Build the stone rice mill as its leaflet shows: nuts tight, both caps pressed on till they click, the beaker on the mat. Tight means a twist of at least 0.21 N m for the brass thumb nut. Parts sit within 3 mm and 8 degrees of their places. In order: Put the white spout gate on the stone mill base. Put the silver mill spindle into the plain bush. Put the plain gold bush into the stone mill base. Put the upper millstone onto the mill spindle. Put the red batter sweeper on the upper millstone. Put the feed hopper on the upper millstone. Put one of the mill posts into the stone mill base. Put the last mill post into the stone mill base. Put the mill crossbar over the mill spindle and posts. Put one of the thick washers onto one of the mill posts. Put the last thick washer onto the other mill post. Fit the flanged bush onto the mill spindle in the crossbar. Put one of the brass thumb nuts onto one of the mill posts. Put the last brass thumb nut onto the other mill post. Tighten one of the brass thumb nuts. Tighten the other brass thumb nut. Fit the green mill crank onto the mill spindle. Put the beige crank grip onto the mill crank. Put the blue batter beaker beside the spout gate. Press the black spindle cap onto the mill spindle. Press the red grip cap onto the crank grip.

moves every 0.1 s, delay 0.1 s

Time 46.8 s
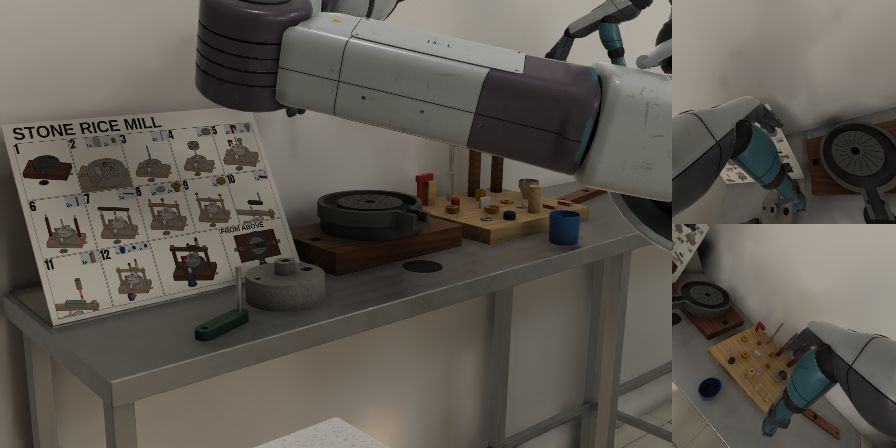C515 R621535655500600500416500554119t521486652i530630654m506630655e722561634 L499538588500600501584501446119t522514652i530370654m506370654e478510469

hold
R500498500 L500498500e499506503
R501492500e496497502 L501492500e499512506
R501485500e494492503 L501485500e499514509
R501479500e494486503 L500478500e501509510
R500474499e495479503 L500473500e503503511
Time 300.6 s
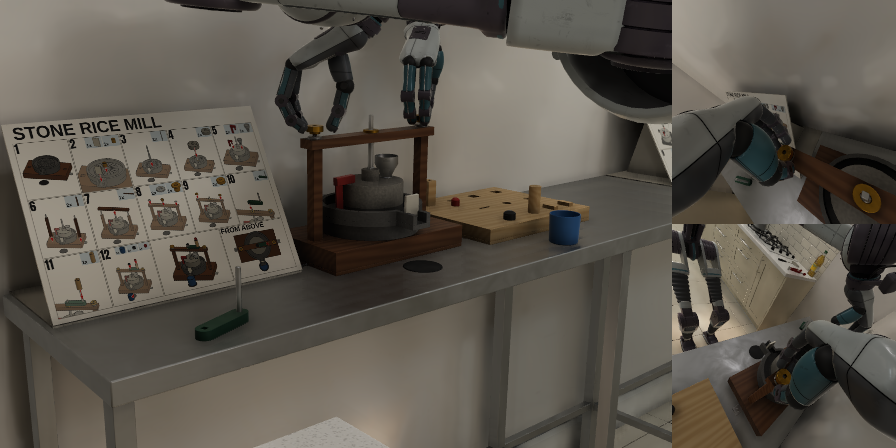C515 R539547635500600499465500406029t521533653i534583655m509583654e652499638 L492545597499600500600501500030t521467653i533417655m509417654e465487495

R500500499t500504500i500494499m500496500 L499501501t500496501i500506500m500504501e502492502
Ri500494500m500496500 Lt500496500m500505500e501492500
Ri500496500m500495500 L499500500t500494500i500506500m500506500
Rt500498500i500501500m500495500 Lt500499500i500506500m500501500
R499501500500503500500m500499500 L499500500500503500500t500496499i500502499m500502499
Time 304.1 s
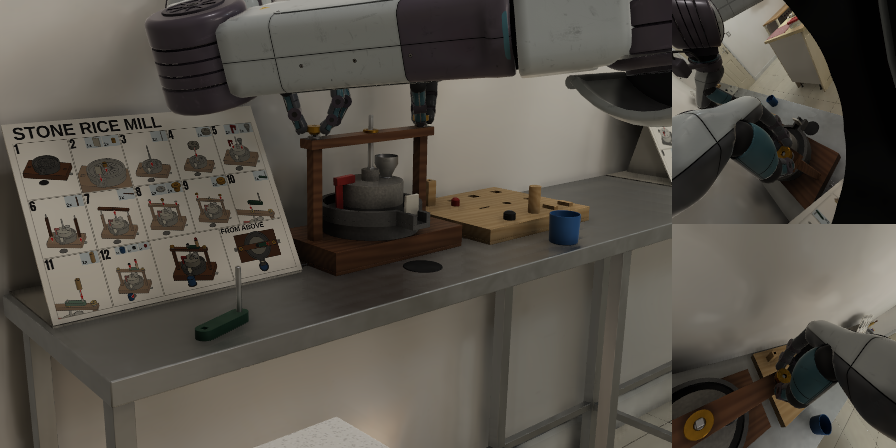C515 R539548634501600501521499598020t521536653i534577655m509577654e644480636 L491546596500600502401500486019t522463653i534424655m509421654e463513488

R500499499500486500500m500501500 L499500500500485500500
R501499500500468500500t500499500m500501500e535497503 L500500499500467500500m500499500
R502499501500455500500i500501500m500501500 L500500498500455500500t500501500i500499500m500499500
R502499500500451501500t500498500i500502500m500503500e555502502 L501498498501451500500t500502500i500497500m500498500e489488450
R502501500499452501500t500498500i500503500 L502500498501451499500t500504500i500495500m500497500
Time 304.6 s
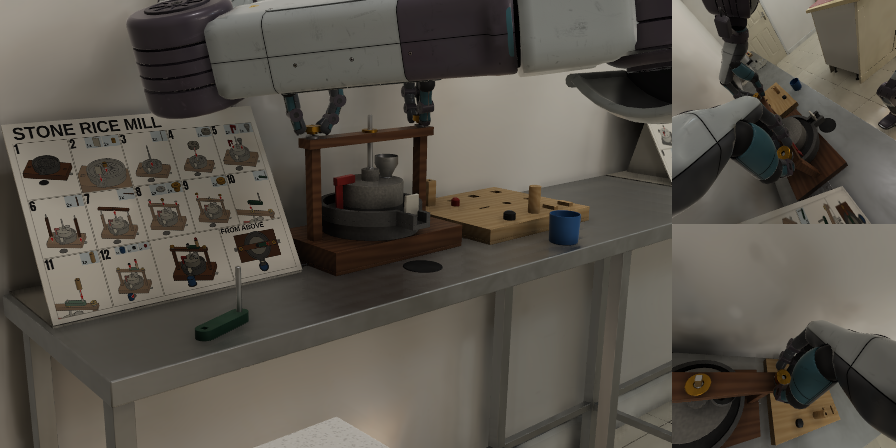C515 R539547634502600502476499597025t521534653i534579655m509579654e654479637 L490545596499600500417499444024t522465653i534422655m509419655e461513478

R501500501499454501500 L501499499502454499500m500497500e493485460
R501500501499457502500i500502500m500502500e542503498 L501500500502457500500t500501500i500498500
R501500501499459502500t500501500i500502500 L501499500502459500500i500498500m500500499
R501499501499461502500e528502497 L501498500502461500500i500499500m500501500e498486486
R501500501499463501500t501500500m500501500 L501499499502463500500m500501500
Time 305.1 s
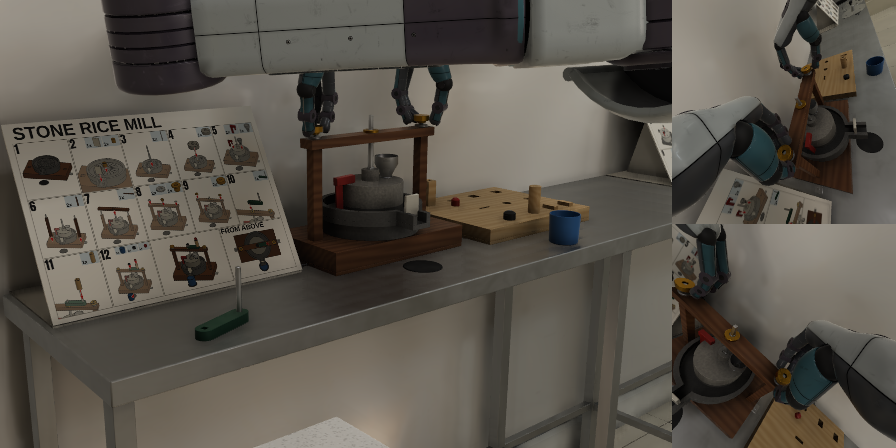C515 R539548634501600502420500560030t521532653i534582655m509582654e675481636 L491545596499600500472500404030t521468653i534418655m509416655e457506462

R500499502499464501500 L501499500501464501500e499488499
R500500502498464501500 L501500500501464500500
R499499502498464501500 L502499501501464501500
R499500502499465501500e493527504 L502500501500464501500
R499500501499463501500e487541505 L502500502500462501500e503495529
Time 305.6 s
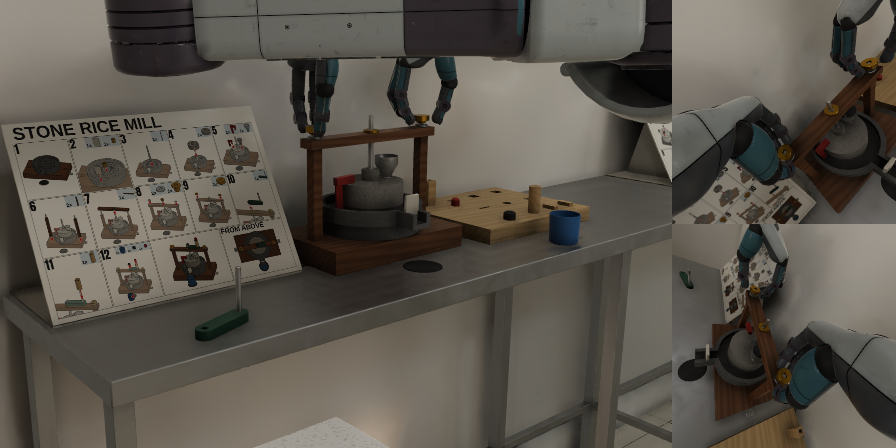C515 R540547634500600501400500495030t521532653i534583655m509583654e680485636 L491545596499600502539502408030t522467653i534417655m509417655e457502462

R500501501499460500500e477552505 L501500502499460501500
R499499502499456500500e467553503 L502497502500457501500
R500503502499451499500e454545502 L502502501499452501500
R499502501498448499500 L501501502499448501500
R498499500499454499500 L501500503499454501500e516491553
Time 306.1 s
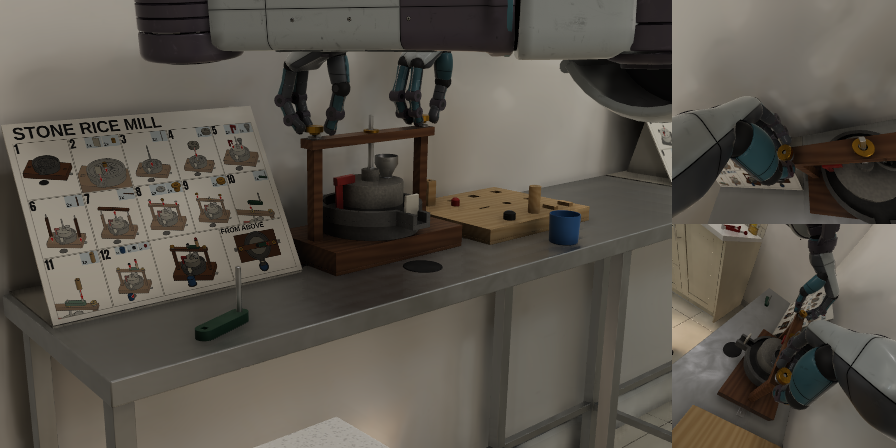C515 R540547635499600501430500429031t521532653i534584655m509583654e667507638 L492545596500600502591501459030t522467653i534417655m509417655e460500480

R498500500499465499500 L501500502498465501500e513479539
R499499499500480499500 L501498500498480502500
Le505489512
hold
R500500500500500499500
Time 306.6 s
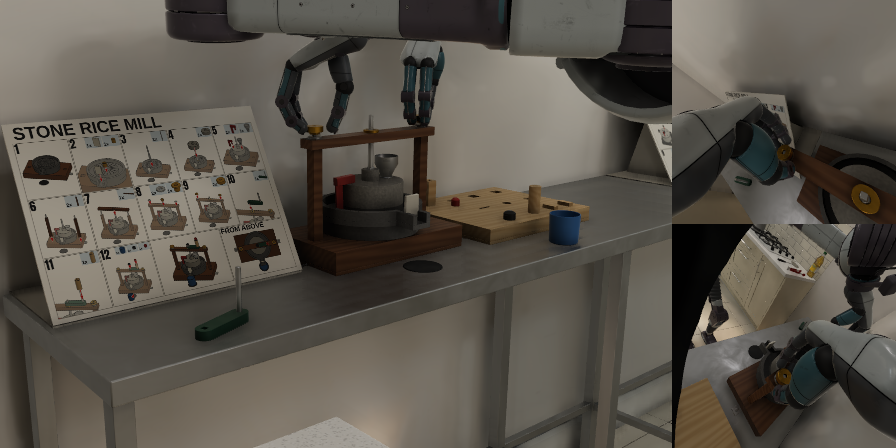C515 R539547635499600499465499406031t521532653i534584655m509583654e652510637 L492545597499600500600501500030t522467653i534417655m509417655e465495496

L499501500500500500500
Rt500503500i500496500m500497500 L499501500t500497500i500503500m500503500
Rt500505500i500494500m500495500 Lt500495500i500505500m500505500e500493499
R500499499t500505500i500494500 Lt500495500i500505500m500505500e500489499
Rt500504500i500494500m500495500 L500499500t500495500i500506500m500505500e501486500
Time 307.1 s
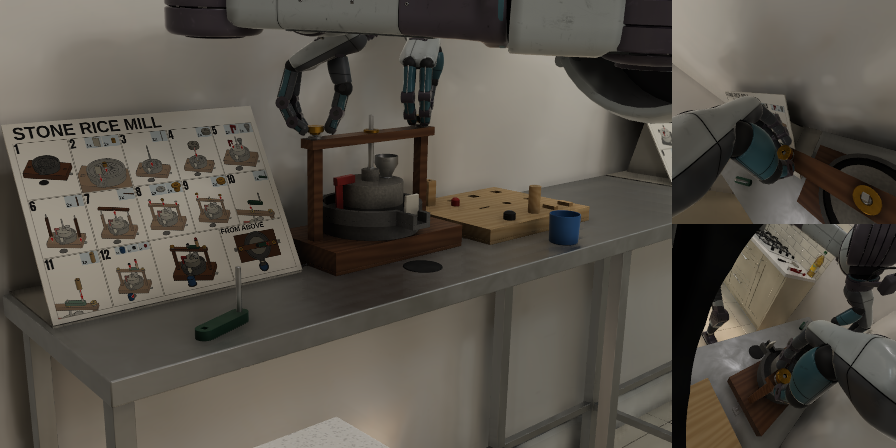C515 R539547635500600499465499406024t522535653i534579655m509580654e651510637 L492546597499600500600501500024t522464653i534420655m509420655e465494496

Rt500499500i500493500m500501500 Lt500497499i500502499m500501499e501487500
Rt500506499i499497499m500498499 L499499500t501491497i499504498m500504498
R500501500500508499500t501513497i499495498m500495498 L499500500500508500500t501484495i499507498m500506497e498483491
R500501500501525499500t501515496m500494498e529498501 L499500500500525499500t501482495i498508498m500508497
R501501500501541500500t502513496i499494498 L500499499500541500500
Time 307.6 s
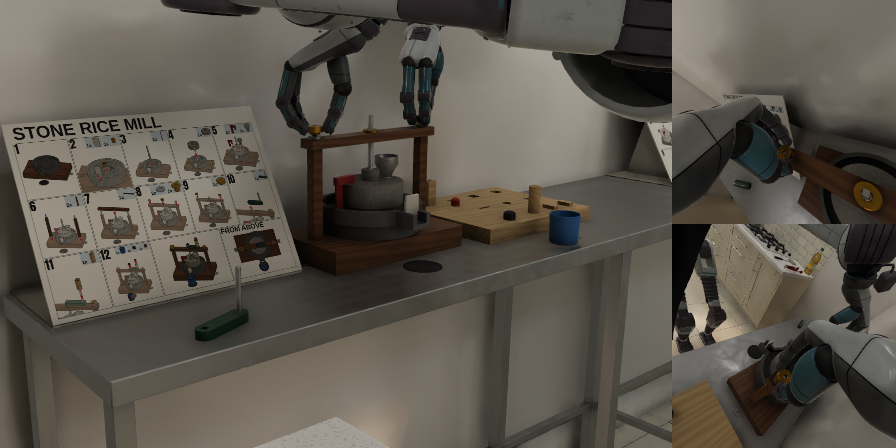C515 R539547634501600499458500409020t521537653i534576655m509579654e652510637 L492546597498600500600502493021t522462653i534421655m509421654e465488495

R502500499501548501500t503514496i498493498m499493498e552491500 L500500497500548500500i498509497
R501501499500549501500t503515496i498492497m499492497e549484499 L499500497501549499500
R500500500500547502500t503516495 L498500498501546499500
R500501500500543502500 L498500499501543499500
R500500500501541502500 L499500500501541499500
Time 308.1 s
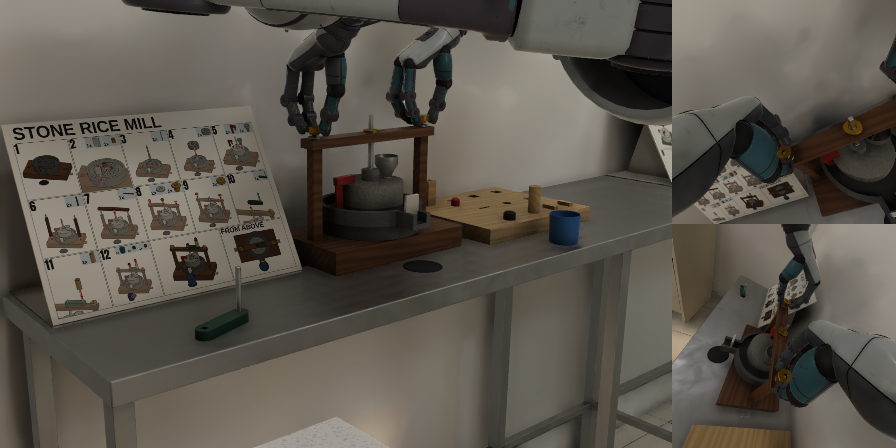C515 R539548634501600500406501466019t521538653i534576654m508578654e673504637 L492546596498600500565501424020t522462653i533421654m509422654e459488473

R500500500501540501500e517484497 L498500500501540498500e495506468
R500500500501539501500e510480498 L498500499501539498500
R500500500501538501500 L498500499501539499500
R500501500501538501500 L499500500501539499500
R500501500501538500500e486494502 L498500501500538499500
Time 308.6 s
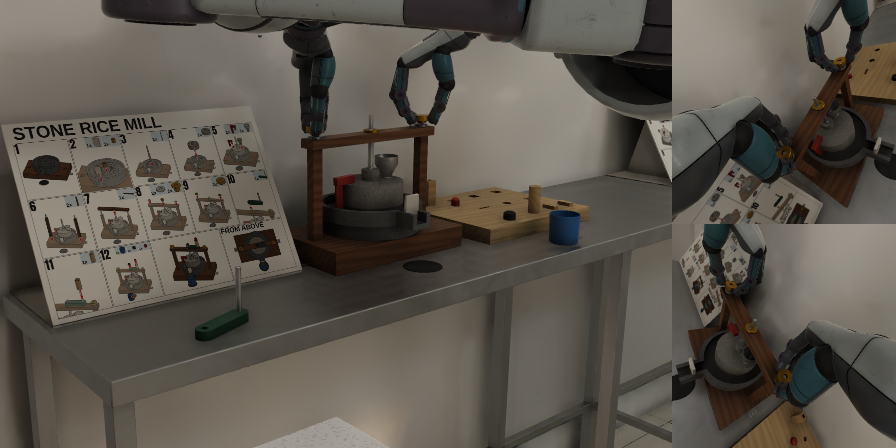C515 R539548634500600500405500532019t521538653i534577654m508578654e680497636 L491546596498600501503501400020t522462653i533421654m509422654e457490460

R500501500501538500500 L498500501500538499500
R499501501501539499500e473493504 L499500501500539499500e500526513
R499501501501541499500 L499500501500541499500e502543524
R499500500501543499500 L499501501499544499500e505550533
R499500500501549499500 L499501501499550499500e511549548
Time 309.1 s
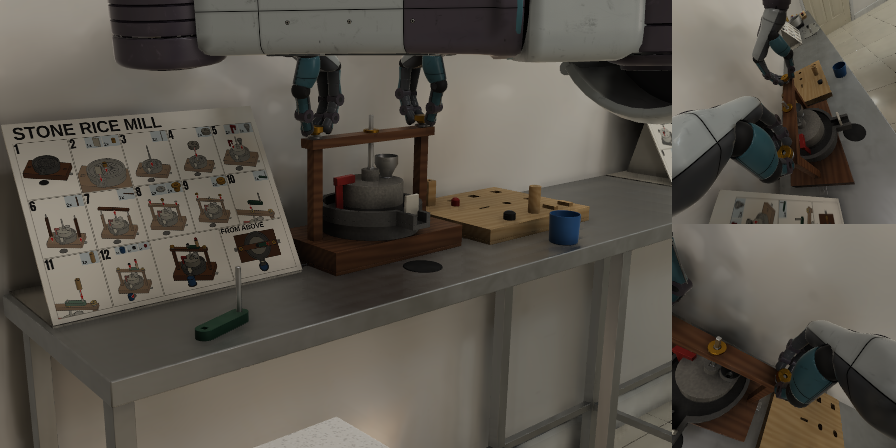C515 R539548634500600500446500584018t521538652i534577654m508578654e670495638 L491546596499600502440501420020t522462653i533421654m509422654e457501464

R500501500501554499500 L499501501499554499500
R499500500501548498500e444489497 L500501501499548500500
R499500499501536498500e459477496 L500500501498536500500
R500499499501520498500 L501500500498521501500
Re490489498
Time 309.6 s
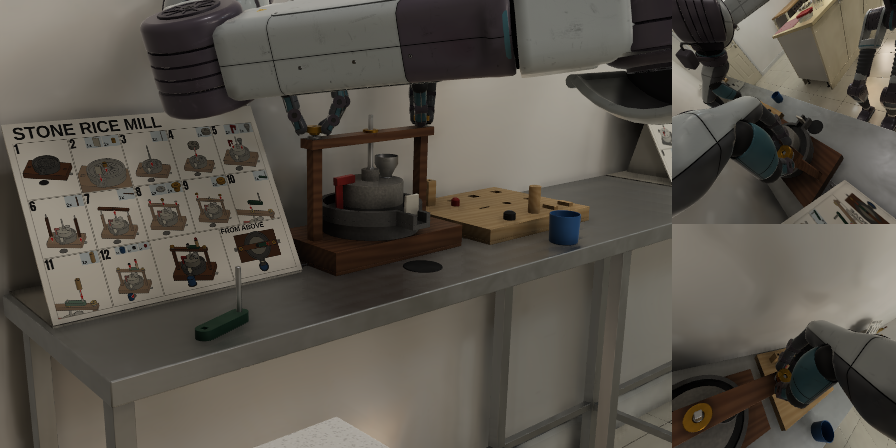C515 R539548634500600501518499598018t521538652i534577654m508578654e647490637 L491546597501600502402501483020t522462653i533421654m509422654e463514486

hold
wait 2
R500500500
Rt502512497i499493498m500494498 Lt500487496i499507498m499506498
R500499500t501505499i500497499m500498499e498494499 L499500499t500495499i500503499m500502499
R500499499500498500500t500499500i500501500m500501500e501489499 L499499499500498500500t500501500i500499500m500499500
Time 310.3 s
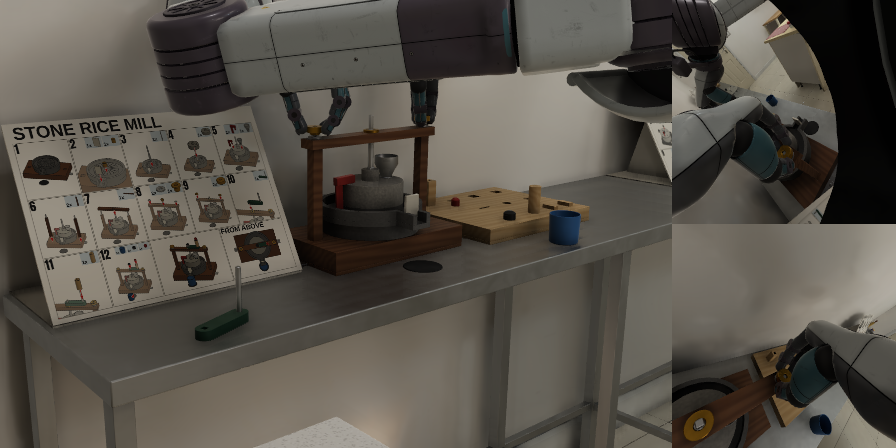C515 R539548634501600501520499598019t521538652i534577654m508578654e644488637 L491546597500600501401500486020t522462653i533421654m509422654e463513488

R500499499500484500500e516484500 L499499499500483500500
R500499500500466500500t500499500i499501500m500501500 L500500499500466500500t500501500i500499500m500499500
R502499500500455500500i500501500m500501500 L500499498501454500500i500499500m500499500
R503500500499451501500t499498500i500503500m500503500 L502500498501451499500t500502500i500497500m500498500e488490449
R502499501499452501500m500503500 L501499499502451499500i500498500m500498500
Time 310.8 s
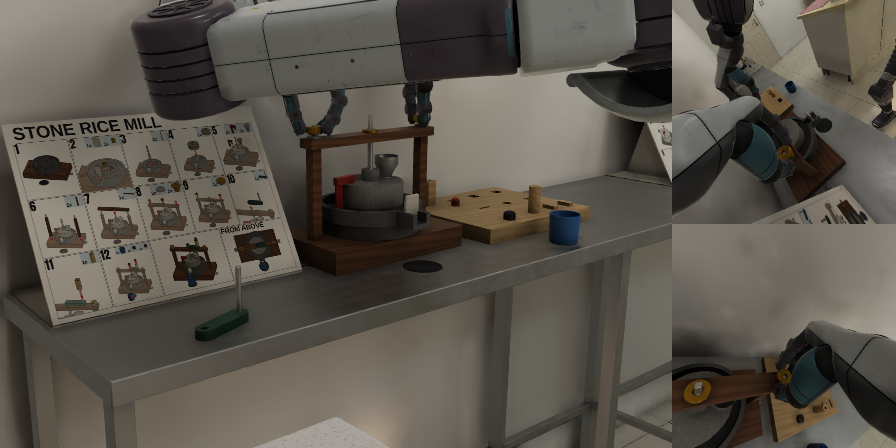C515 R539548634502600501483499599023t522536653i534579655m508580654e654484637 L490546596499600500413499450025t522464653i534420655m509419655e461514478

R502499502499455502500t499498500i500502500m500502500 L501499500502454500500
R501500501499457502500t500500499e541508497 L501500500502457500500t500501500e496488471
R501501501499459502500t501500500i500502500 L501500500502459500500t500501500
R500500501499460502500 L501499499502460500500i500499500e498484486
R501500501499461501500t500499501 L502500499501461500500
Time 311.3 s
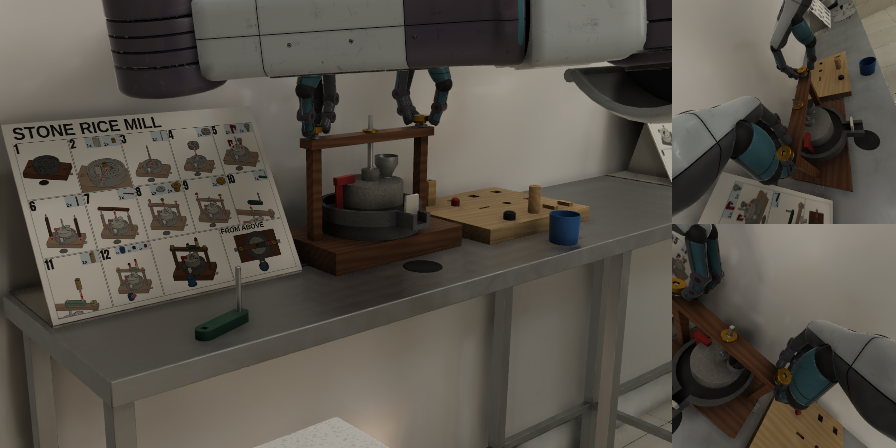C515 R539548634501600502419500559028t521534652i534582655m508582654e675487637 L491545596499600501474500404029t521466653i534418655m509417655e457507461

R500499502499462501500m501501500 L501499500501462500500e500489503
R499499502499463501500 L501500501501463501500
R499500502498463501500 L501500501501463501500
R500501501498463500500e491523503 L502502501500463501500e502497524
R499500502499461500500e481537504 L502500501500461501500
